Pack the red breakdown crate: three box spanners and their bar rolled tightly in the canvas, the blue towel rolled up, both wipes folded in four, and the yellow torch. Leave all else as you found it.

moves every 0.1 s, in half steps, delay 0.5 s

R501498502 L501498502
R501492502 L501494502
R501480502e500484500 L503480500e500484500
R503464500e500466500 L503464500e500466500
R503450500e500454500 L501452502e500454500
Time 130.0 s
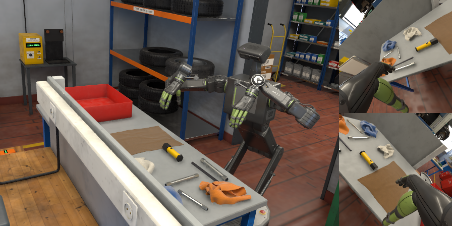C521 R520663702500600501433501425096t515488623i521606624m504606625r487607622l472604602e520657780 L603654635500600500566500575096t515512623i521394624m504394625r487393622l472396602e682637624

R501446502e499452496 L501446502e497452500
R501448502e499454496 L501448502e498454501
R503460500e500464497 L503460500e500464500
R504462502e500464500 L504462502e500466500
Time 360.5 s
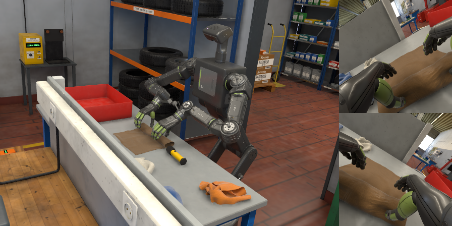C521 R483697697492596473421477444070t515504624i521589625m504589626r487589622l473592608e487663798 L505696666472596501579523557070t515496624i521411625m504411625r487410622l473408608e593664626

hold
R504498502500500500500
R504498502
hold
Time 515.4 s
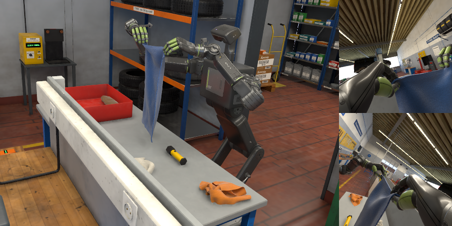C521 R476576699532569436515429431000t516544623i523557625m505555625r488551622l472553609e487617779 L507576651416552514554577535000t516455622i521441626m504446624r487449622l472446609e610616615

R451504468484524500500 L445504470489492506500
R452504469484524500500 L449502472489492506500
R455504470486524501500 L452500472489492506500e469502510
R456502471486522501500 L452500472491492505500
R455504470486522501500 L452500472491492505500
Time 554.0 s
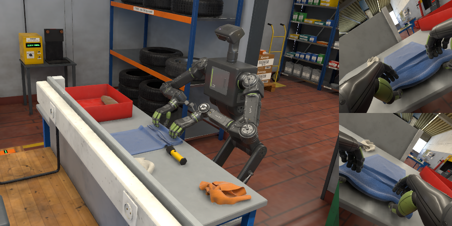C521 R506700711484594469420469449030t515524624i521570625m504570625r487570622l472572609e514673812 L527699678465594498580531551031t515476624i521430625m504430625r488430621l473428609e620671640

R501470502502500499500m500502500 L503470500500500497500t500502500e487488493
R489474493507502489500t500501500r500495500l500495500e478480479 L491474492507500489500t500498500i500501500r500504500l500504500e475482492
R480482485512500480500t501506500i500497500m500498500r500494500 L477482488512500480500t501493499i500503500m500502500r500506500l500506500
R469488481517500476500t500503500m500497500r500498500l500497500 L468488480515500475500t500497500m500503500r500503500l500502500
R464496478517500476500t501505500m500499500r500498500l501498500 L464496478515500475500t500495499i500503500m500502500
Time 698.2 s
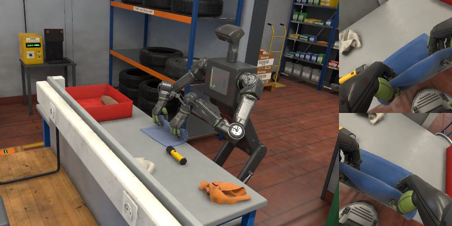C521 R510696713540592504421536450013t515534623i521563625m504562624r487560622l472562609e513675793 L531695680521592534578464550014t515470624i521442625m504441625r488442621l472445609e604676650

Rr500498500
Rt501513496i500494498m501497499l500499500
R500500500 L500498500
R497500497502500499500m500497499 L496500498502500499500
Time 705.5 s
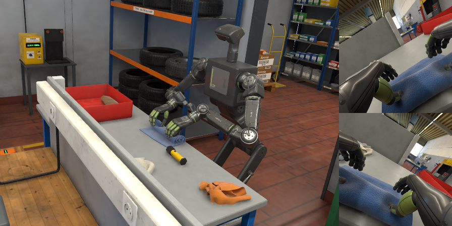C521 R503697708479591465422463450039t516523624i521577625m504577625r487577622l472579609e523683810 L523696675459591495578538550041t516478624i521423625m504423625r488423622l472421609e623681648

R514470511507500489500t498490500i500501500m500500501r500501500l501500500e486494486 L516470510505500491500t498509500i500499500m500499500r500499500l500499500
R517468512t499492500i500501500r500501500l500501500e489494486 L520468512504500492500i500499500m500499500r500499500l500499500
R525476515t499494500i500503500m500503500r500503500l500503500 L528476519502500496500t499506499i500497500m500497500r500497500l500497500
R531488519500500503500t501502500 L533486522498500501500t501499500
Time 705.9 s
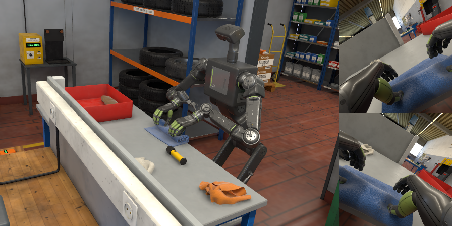C521 R508697712479591465422463450043t515519624i521577625m504577625r487577622l472579609e525683813 L528696678459591495578537550043t516481624i521423625m504423625r488423622l472421609e626682649

R532496520497500505500t501502500i500505500m500504500r500505500l500504500 L537494524495500507500t501499500i500496500m500496500r500495500l500495500
R528504519493500511500t501504500m500503500l500503500 L533504522493500511500
R523508515493500513500t501499500i500505500m500505500r500506500l500505500 L527508517493500513500t501502500i500495500m500495500r500495500e532506505
R516512510491500515500 L520512512491500515500i500496500m500496500l500497500e534504503
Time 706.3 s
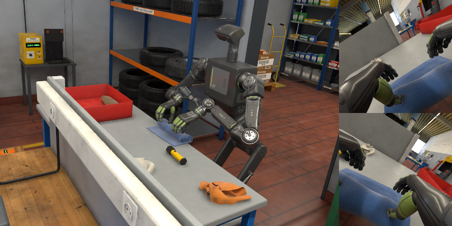C521 R512692714483593468420468449053t514509625i521577625m504577626r487577622l473579609e524683812 L532691681464593498580532551052t514489625i521423625m504423625r488422622l472421609e624681648

R511514507490500516500t500495500i500505500m500506500r500505500l500505500 L513514507490500516500t500504500i500494500m500494500r500495500l500495500e535504508
R507516505488500517500m500504500l501501500 L507516505490500516500l501498500
R505516503488500517500t500495500i500505500m500505500r500505500l501501500 L505518503488500517500t500505500i500495500m500495500r500495500l501498500
R505516503488500517500t500496500i500504500l500503499 L505516503490500519500i500496500m500496500r500496500l500497499
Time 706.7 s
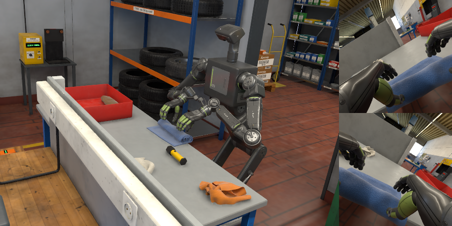C521 R518692718478591465422462450055t514511625i521582625m504581625r487582622l472584609e527684816 L539691686459591494578538550055t514489624i521419625m504419625r488418622l472415609e629683650

R505516503487500519500t500494500i500506500m500505500r500506500l500505498 L505516503490500519500t500506500i500495500m500495500r500495500l499494498
R504518502488500520500m500504500l500505498e517500517 L504518502488498517500i500496500m500496500r500496500
R501516502490502519500t500494500i500505500m500506500r500506500l500506498 L503518500488498517500t500506500i500495500m500495500r500495500l500495498
R499516498490500516500l500503499 L498516501488500517500m500496500r500496500
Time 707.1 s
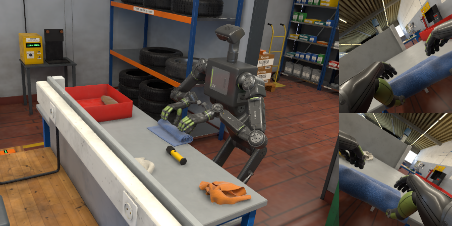C521 R520695719467584458428449454065t515507625i521587625m504587625r487587622l473588609e532685822 L541694687448585487572551546065t515493624i521413625m504413625r488413622l473412609e636684652

R496514495489500514500t501500500i500501500m500501500r501500500l500500501 L496514498490502516500t500501500i500499500m500499500r500499500l500499500
R491512495491500515500i500499500l500499500 L489512493491500515500
R485510491491500515500t500503500i500496500m500496500r500496500l500498501 L486510489493500513500t500496500i500504500m500504500r500504500l500503501
R479508486492500512500t500499500i500499500m500499500 L479508486493500511500t500493501i500504501m500502500r500503500
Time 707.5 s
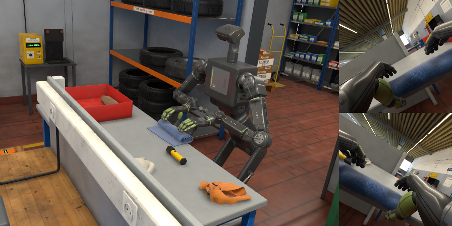C521 R520698720455575451436435459077t515501625i521593625m504592625r487593622l473593607e537686827 L541697687437575480564564541076t515499625i521408625m504408625r488407622l472406607e643685654

R477506485494500508500t500507501i500496501m500498500 L477506485493500511500t500498500i500502500m500502500e483500495
R484502490497500505500t500502500i500499500m500499500 L484504490t500492500i500504500m500502500
R495500497t500507500i500495500m500498500r500495500l500496501 Lt500503499i500498499m501500500r500501500l499498499
Rt500508500i500495500m500497500 L500498500t500494500i500502500m500503500r500506500l499502500
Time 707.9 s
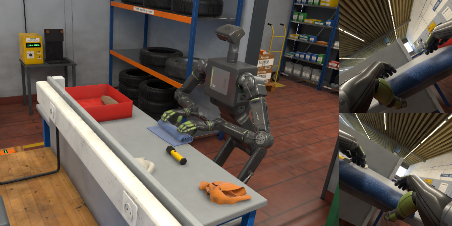C521 R519701719447565446444425464079t515500625i521594625m504594625r488595622l473593608e540686828 L539700686429566475556575536080t515501625i521406625m504406625r487405622l472406607e645686656

Rt500505500i500497500r500495500l500495501 Lt500504500i500498500m501500500r500500499l499496499
Rt500498500i500503500m500501500r500503500l500502500 Lm499500500r500499500
Rt500499500i500501500m500499500r500497500l500498500 L500498500t500500499i500501500m500501500r500504500l499500499
R500496500502500499500t500504500i500498500m500498500r500496500l500497500 L501498502t500493500i500504500m500502500
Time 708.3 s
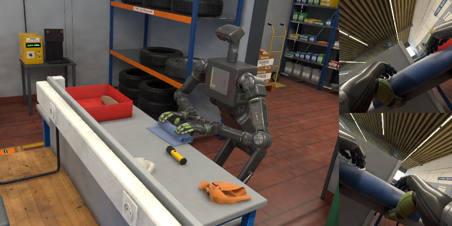C521 R515702716444560443449421467074t515503625i521591626m504592625r487592622l473593608e539687826 L535702683425560473552579533070t515494625i521410626m504409625r488408622l473410609e643686655

Rt500507500i500495500 L501496502502500499500t500496500m500505500r500504500l500503501
R501496502502500499500 L504496502500500497500t500498500i500501500m500501500r500503500l500500499
R503496503500500497500t500506500i500497500m500498500r500498500l500499500 L503496500500500497500t500494500i500503500m500502500r500503500l499500499
R503496503500500497500t500506500i500497500m500497500r500498500l500498500 L501496502503500497500t500497500i500505500m500505500r500502500l499499499
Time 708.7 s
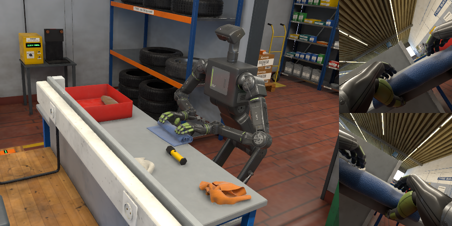C521 R515702716444560443448421467071t515504625i521589626m504591625r487589622l473590609e539687826 L536701683425560473552579533073t515497625i521409626m504409625r488409621l473409608e643686655

R503496500502500499500m500497500r500497500l500497500 L501494502t500496500i500503500m500502500r500503500l499500499
R503496500502500499500t500505500i500497500m500497500r500497500l500497500 L504496502500500497500t500500499m500501500r500501500l499499498
R503496500500500497500t500505499i500496499m500496499r500496500l500496500 L504498502500500497500t500496500i500505500m500505500r500505500l499503498
R501498502t500505499r500496500 Lt500496500i500505500m500505500r500505500
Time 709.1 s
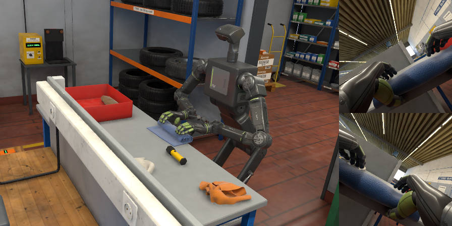C521 R515702716444561444448422466065t516507625i521585626m504588625r487584622l473586609e539687826 L536701684426561473552578533065t515492625i521412625m504413625r488415622l473415610e643686655

R503500503502500499500t500506500i500496500m500496500r500495500l500496500 L501500502502500499500t500495500i500510500m500511500r500505500l500501499
R503502503t500506499i500496500m500496500r500495500l500496500 L503502503t500496500i500505500m500505500r500505500l500503500
R504502502i500496500m500496500l500496500 L504500502t500496500i500505500m500505500r500505500l500505500
R503502500502500499500t500505499i500496500m500496500r500496500l500496500 L504500502t500496500i500505500m500505500r500505500
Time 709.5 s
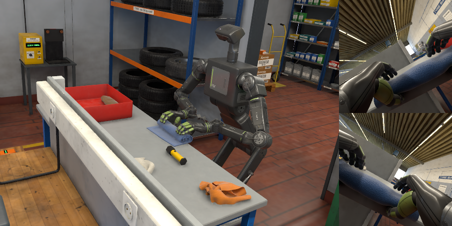C521 R516701717446563444446423466056t515512625i521581626m504585625r487581622l473582609e539687826 L537700684427563474554577534058t515488624i521416625m504415625r488418622l473418611e643686655

R503500500t500504500i500496500m500496500r500496500l500496500 L504502502502500499500t500491500i500506500r500505500l500505500
R504500502t500505500i500496500m500496500l500496500 Lt500496500i500506500m500505500r500505500l500505500
Rm500497500r500497500 L503500500t500490500i500506500m500505500r500505500l500505500
R503502503t500505500i500496500m500496500r500496500l500497500 L504502502t500496500i500506500m500505500r500505500l500505500
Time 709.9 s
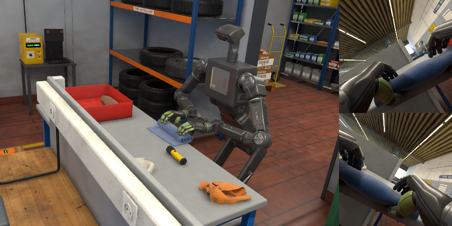C521 R516702717446564445445424465045t516518624i521576625m504580625r487575622l473578609e539687827 L537701684427564474555576535044t515483624i521425626m504424625r488424622l473422609e643686655

R501502502502500499500l500497500 L503502503500500497500t500490500i500507500m500505500r500505500l500505500
R503502500t500504499i500496499m500497500r500496500l500496500 L503502503t500495500i500507500m500506500r500506500l500505500
R503500500t500505499i500495499m500497500r500496500l500496500 L503502500t500494499i500508499m500506499r500506500l500505500
R504502502500500497500t500504499m500497500 L503504500t500493499m500506499r500506500l500505500
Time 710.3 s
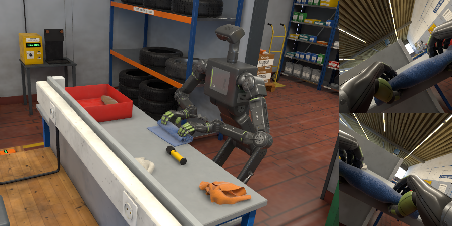C521 R517702717447564445445424465036t516522624i521572625m504575625r487571622l473573609e540687827 L538701685428564475555576536033t515477624i521430626m504429625r488430622l472429609e644686655

Rt500504500 L504504502502500499500t500497499i500504499m500506499r500506499l500505500
R503502503t500505500i500496500m500497500r500497499l500498500 Lm500505500r500506499l500505500
R501500502503500495500t500506499i500495500 L501500502503500495500m500505500r500506499l500505500
R498490501510500484500t500508498i500493499m500496499r500496499l500497500e485494494 L499492498510500484500m500506499r500506500l500505500
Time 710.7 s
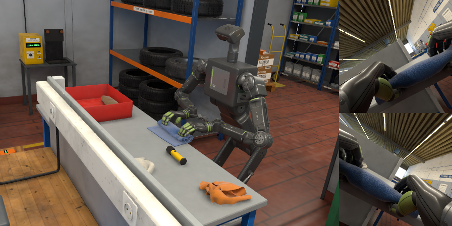C521 R517703718447565446444425464029t516526624i521569625m504571625r487568622l473569609e540687827 L538701685428565475556575535024t515473625i521434627m504434626r488435622l472434609e644686655

R496480498515500475500t500509497i500492498m500495499r500495500l500497500e474492487 L497482497517500473500m500506499r500506500l500506500
R495478497519500472500t500509498i500492498e472494481 L497478497519500469500m500506499r500506499l500506500
R495478497520500471500t500509497e471494474 L496478498519500469500m500506499r500507499l500506500
R495476497519500469500t500510497i499492498m500497499l500499500e468494470 L495476497520500471500m500506499r500506499l500505500
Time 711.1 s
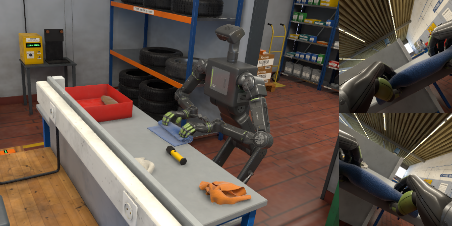C521 R518703718448566446443426464024t516529624i521567625m504569625r487566622l473566609e540687828 L539702685429566475556574536020t515473625i521437626m504439626r487440622l472440609e644686656

R495476497519500469500t500511497i499491498m500496499r500497499l500498500e465494464 L493476495520500471500m500506499r500506500
R493480495519500469500t500512497e463492458 L491478495519500469500m500506499r500505500
R491480495519500469500i500491498 L491480495519500469500m500507499
R489480493519500469500t501513496i500490497m500496499r500498500l500498500 L491482495520500471500m501507499r501503499
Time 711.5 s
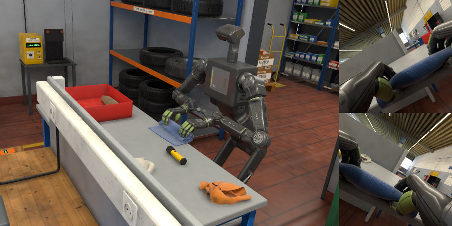C521 R518700718459578453433439458017t516533622i521564625m504565624r487563622l472564609e536686825 L539699685441579482567560543019t515474625i521438626m504442626r487445622l472446609e641685653

R491482492520500471500r500497500 L489482493519500469500t499491498i500503499m501503498r501499499l500497500
R491482492520500471500i499490497 L489480493519502469500t500483496i499507498m501504497e444480489
R492484494517498473500t501514495 L491482495515502475500t501476494i499510497m501506496e453480489
R496488498509498485500 L496490498509500485500t501475493i499510497
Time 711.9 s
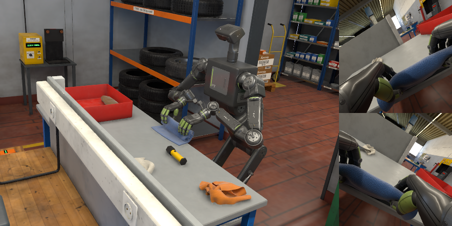C521 R517696717481593467420466450014t516534623i521563625m504563624r487561622l472562609e528684818 L538695684463593496579534551018t516475625i521438626m503446626r487451622l472451610e631683650

R501494502502500496500l500499500 L501496502
Rm500497499 Li500509497m500508496
R503498500 Lr500502500
Ri500490497 Lm500509496l500501500
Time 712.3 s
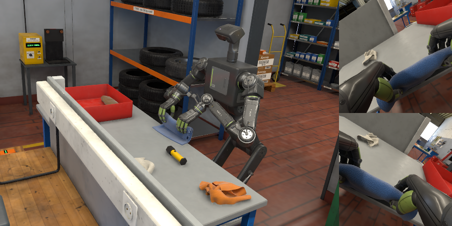C521 R515692716502598481416492447014t516533623i521562625m504562624r487559622l472560609e521682807 L536691683484598510584508554015t516473625i521441625m504447626r488450622l472449609e619680648

Rt501515495 Lt502477493
hold
Rm500496499r501498500
R500486500 L500486500r500502499
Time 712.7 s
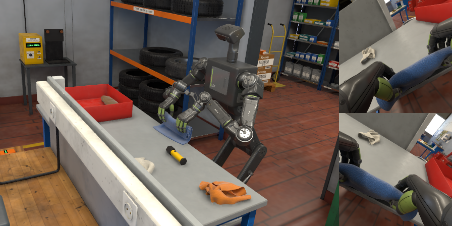C521 R515692716506598483416496446013t516533623i521562625m504562624r487559622l472559609e519681804 L536691683488599512584503554012t515471625i521442625m504446626r487449622l472448610e616679648

R495462497498500501500 L493462495500500503500
R488442492498500504500 L488442492498500504500
R485438491497500505500 L485436491498500504500
R484436490497500505500e469472468 L484436490498500504500i499509497
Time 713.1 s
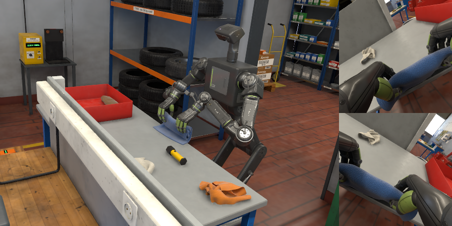C521 R515692716506598483416497446013t516533623i522562625m504562624r487559622l472559609e519681804 L535691683488599512584503554012t515471625i521442625m503446626r487449623l472449610e616679648

R480436488498500504500i499490497 L480438488497500505500
R476436486498500504500 L476438483497500505500
R472436481497500505500l500499500 L472436481497500505500
R468436480497500505500 L468434480m501510496
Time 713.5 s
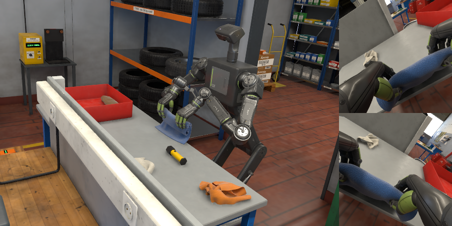C521 R512683715505598482416494446013t516533623i522562625m504561624r488558622l472559609e517679800 L533682682486598512584506554012t515471625i521442625m503446626r487449622l472449610e612677647

R467436478498500504500 L464436478498500504500
R464436478497500505500 L463438476497500505500r501503499e466456489
R464436478 L464436478497500505500t502477493l500501500
R465436477495500504500 L465434477497498505500
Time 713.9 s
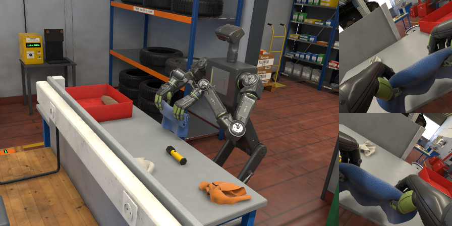C521 R508671712502598481416491447013t516533623i521562625m504561624r488558622l472559609e511672793 L529671679483598510584509554012t515471625i521442625m503446626r487449622l472449610e603671646

R465436477497500505500 L465436477497498505500
R472446481497500505500 L472448481i499510497
R487472493 L487472493
Rr500498499 L499492498498500501500
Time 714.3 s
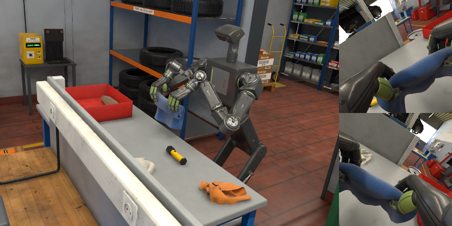C521 R499656706498598478416486447013t516533623i521562625m504561624r488558622l472558609e505664785 L520655673479598508584514553012t515471625i521442625m503446627r487449623l472449610e594662644

R503498503
R503498500
Li500511496
hold
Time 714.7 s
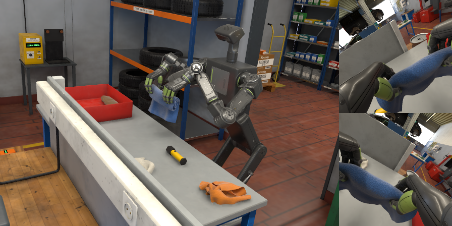C521 R492644701495597476417483447013t516534623i521562625m504561624r488558622l472558609e502656778 L512643669477597506583516553012t515470625i521442625m503446627r487449623l472450610e587653643

hold
hold
hold
hold
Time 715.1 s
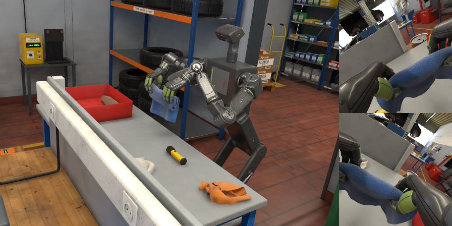C521 R492644701495597476417483447013t516534623i521562625m504561624r488558622l472558609e502655778 L513643669477597505583517553012t515471625i520442626m503446627r487449623l472450610e587653643

hold
hold
hold
hold
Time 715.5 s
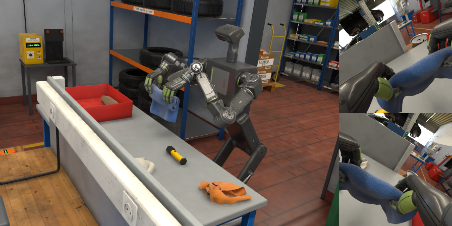C521 R492644701495597476417483447013t516534623i521562625m504561624r488558622l472558609e502655778 L512643668477597505583517553012t515471625i521442625m503446627r487449623l472450610e587653643

hold
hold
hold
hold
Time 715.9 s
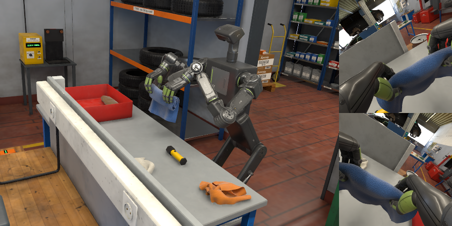C521 R492644701495597476417483447013t516534623i521562625m504561624r488558622l472558609e502655778 L512643668477597505583517553012t515471625i521442625m503446627r487449623l472450610e587653643

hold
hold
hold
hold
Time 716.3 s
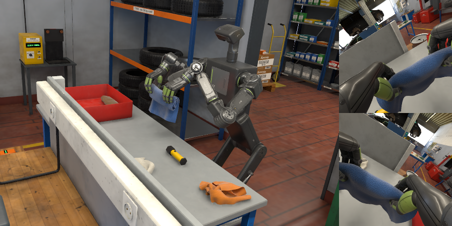C521 R492644701495597476417483447013t516534623i521562625m504561624r488558622l472558609e502655778 L512643668477597505583517553012t515471625i521442625m503446627r487449623l472450610e587653643

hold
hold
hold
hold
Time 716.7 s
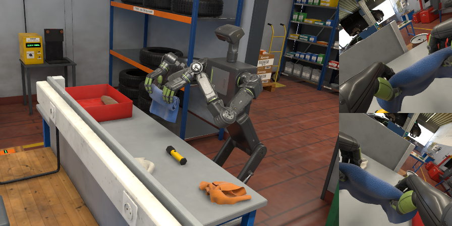C521 R492644701495597476417483447013t516534623i521562625m504561624r488558622l472558609e502655778 L512643668477597505583517553012t515471625i521442625m503446627r487449623l472450610e587653643

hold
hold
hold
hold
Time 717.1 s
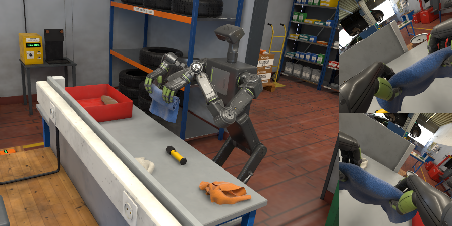C521 R492644701495597476417483447013t516534623i521562625m504561624r488558622l472558609e502655778 L512643668477597505583517553012t515471625i521442625m503446627r487449623l472450610e587653643

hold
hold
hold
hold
B500499500
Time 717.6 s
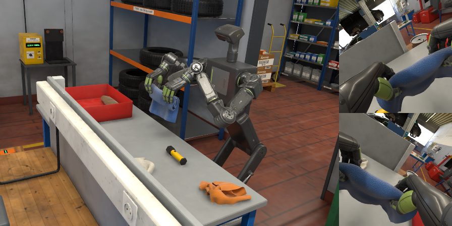C521 R492644701495597476417483447013t516534623i521562625m504561624r488558622l472558609e502655778 L512643668477597505583517553012t515471625i521442625m503446627r487449623l472450610e587653643

B501495500
B502488500
B502480500
B503473500
R498498510 B504467500
B505461500
B506456500
B507450500
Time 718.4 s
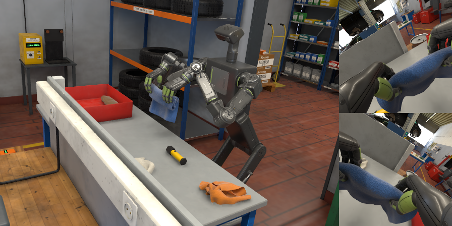C521 R491644702495597476417483447013t516534623i521562625m504561624r488558622l472558609e500655780 L512643669476597506583517553012t515471625i521442625m503446627r487449623l472450610e585653645

B507446500
B508443500
B508439500
B508437500
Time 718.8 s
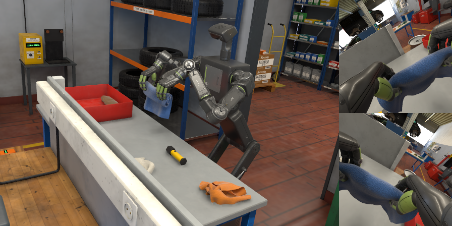C521 R481644714495597476417483447013t516534623i521562625m504561624r488558622l472558609e491656791 L502643681477597505583517553012t515471625i521442625m503446627r487449623l472450610e576653656

B508436500
B509434500
B509434500
B509434500
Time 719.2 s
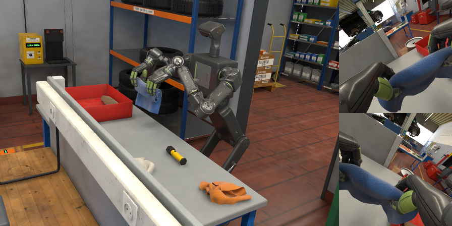C521 R466644732495597476417483447013t516534623i521562625m504561624r488558622l472558609e476655809 L487643699476597506583517553012t515471625i521442625m503446627r487449623l472450610e561653674

B508437500
B508439500
B508442500
B507445500
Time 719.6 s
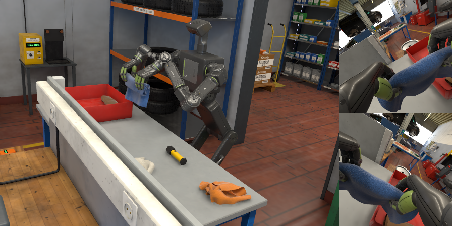C521 R448644754495597476417483447013t516534623i521562625m504561624r488558622l472558609e458655831 L469643721477597505583517553012t515471625i521442625m503446627r487449623l472450610e543653696

B506450500
B506455500
B505461500
B504466500
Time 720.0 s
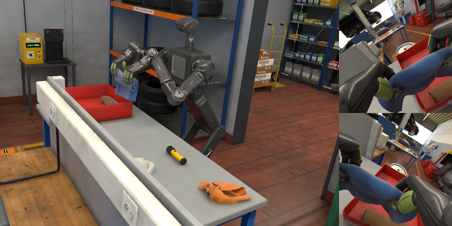C521 R429644776495597476417483447013t516534623i521562625m504561624r488558622l472558609e439655852 L450643743477597505583517553012t515471625i521442625m503446627r487449623l472450610e524653718

B504472500
B503479500
B502487500
B501494500
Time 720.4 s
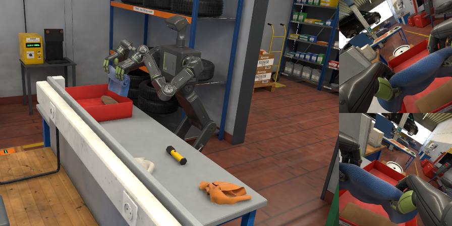C521 R416644791495597476417483447013t516534623i521562625m504561624r488558622l472558609e425655870 L437643759477597505583517553012t515471625i521442625m503446627r487449623l472450610e510653735

hold
hold
hold
hold
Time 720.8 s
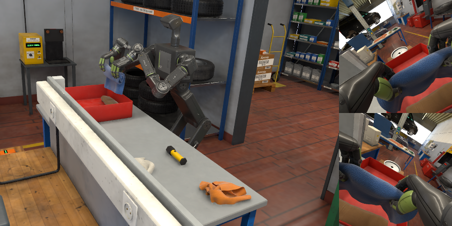C521 R406644803495597476417483447013t516534623i521562625m504561624r488558622l472558609e417655879 L427643770477597505583517553012t515471625i521442625m503446627r487449623l472450610e502653744

hold
hold
hold
hold
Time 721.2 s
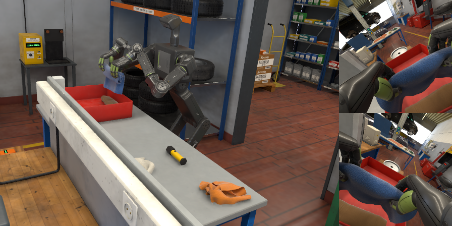C521 R406644803495597476417483447013t516534623i521562625m504561624r488558622l472558609e416655880 L427643770477597505583517553012t515471625i521442625m503446627r487449623l472450610e501653746

hold
hold
hold
hold
